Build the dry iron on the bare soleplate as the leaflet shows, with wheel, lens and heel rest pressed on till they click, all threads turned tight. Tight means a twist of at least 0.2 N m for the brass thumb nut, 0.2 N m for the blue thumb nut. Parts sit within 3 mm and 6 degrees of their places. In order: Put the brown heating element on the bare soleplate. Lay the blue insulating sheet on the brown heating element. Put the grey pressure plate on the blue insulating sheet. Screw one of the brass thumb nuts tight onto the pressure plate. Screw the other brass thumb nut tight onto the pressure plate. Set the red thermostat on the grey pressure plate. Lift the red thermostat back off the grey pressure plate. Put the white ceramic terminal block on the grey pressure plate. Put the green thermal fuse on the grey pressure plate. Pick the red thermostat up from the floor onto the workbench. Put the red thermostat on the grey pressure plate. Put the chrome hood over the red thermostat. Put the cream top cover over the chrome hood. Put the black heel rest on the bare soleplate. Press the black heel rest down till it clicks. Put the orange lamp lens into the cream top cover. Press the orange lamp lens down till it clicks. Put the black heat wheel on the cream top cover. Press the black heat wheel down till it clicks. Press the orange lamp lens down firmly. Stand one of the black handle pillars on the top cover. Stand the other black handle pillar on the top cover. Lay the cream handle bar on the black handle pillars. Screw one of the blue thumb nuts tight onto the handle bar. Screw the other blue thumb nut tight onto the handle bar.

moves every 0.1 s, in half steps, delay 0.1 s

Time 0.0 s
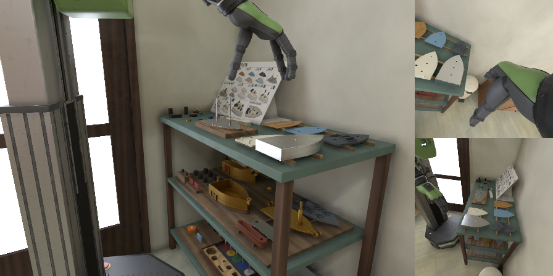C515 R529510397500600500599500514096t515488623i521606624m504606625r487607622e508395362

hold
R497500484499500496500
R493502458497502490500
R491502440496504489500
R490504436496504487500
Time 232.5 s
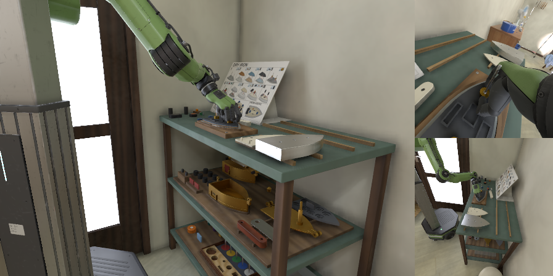C515 R524559505519596522579499439016t516524607i518567607m506544568r490540560e479493437

R501500502499386496500t501501500i500501501m500500503r500500503
R501500502499390498500t501502500m500500504r500500504
R501500504500394500500
R503500503501406502500
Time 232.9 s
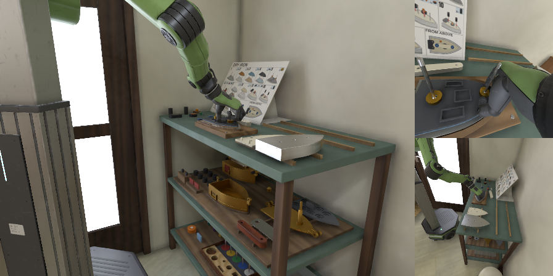C515 R524559506502596529600496506016t516524607i518567607m506544571r490540562e488478426

R503500503502424499500
R503500501501450497500
R502500499502478499500
hold
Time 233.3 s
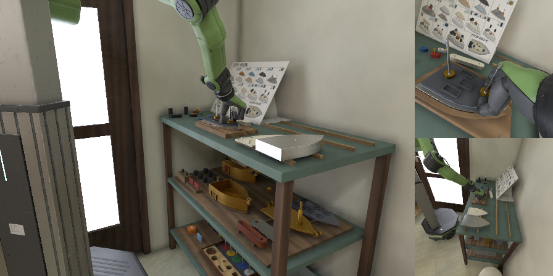C515 R523559506486596526580495560015t517525607i518568608m506544572r490540564e495465426

R500500500500500500500
R501500502
Rt500500499
R500500500t501505499i500495500m500500502r500500502
R499500498t501505500
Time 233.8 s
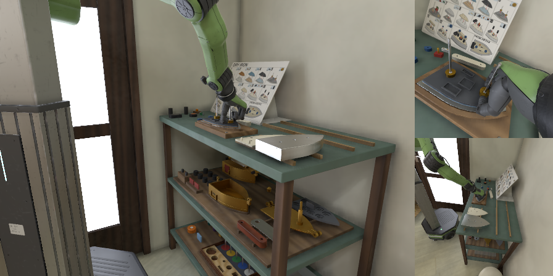C515 R523559506486595526580495560014t517526606i518567608m506544573r490540564e495465426

Rt500503500i500495500
Rt500503498i500497498
R500500500500510500500t501512494i502488493m500500498r500500498
R500500500499526503500t502517492i503484491m500500497r500500497
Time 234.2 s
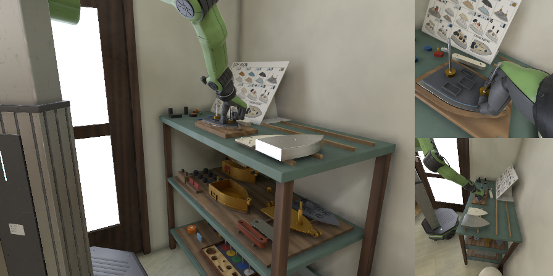C515 R523559506486596526581496558010t517528606i518563607m506544574r490540565e495465426

R500498500499548503500t501514494i502488493m500500497
R499498498500568500500t502516493i503485492m500500497r500500497
R499500498500580500500t503513494i502488493m500500497r500500497
R499500498500586500500t505516492i503485491m500500497
